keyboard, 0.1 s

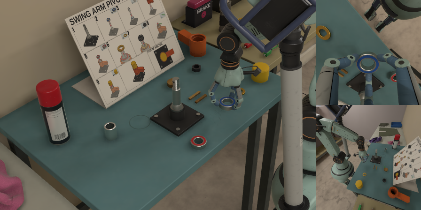R 185 1027 1272, 1 100 1, -47 1 -88, 51, tips 0 -33 147, 27 16 146, -31 19 147. Base. Camera 1104, -3 63 78, 100 5 0

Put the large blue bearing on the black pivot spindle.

> a15 r21 w1 x15
